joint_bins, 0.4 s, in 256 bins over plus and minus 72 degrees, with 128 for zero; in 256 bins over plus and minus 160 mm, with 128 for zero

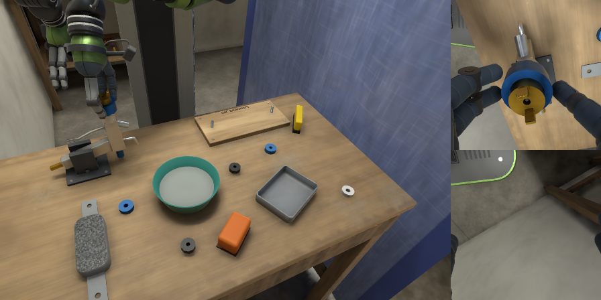R joints 0 -42 122 0 -110 0, 155 -221 106, 18 0 -98, 98 0 18, 126, tips 0 -75 146, 12 74 147, -12 74 147. L joints -48 -2 105 -30 -78 -129, 394 -45 179, -1 1 -100, 100 6 -1, 45, tips 0 33 144, 12 -30 146, -12 -29 146. Torso joints 816. Camera 923 180 563, -71 6 -70, 3 100 6

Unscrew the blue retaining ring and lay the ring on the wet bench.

128 128 128 128 128 128 255 128 128 128 128 128 128 128 128 128 135 125 131 157 142 79 74 128 130 128 128 131 128 128 129 128 128
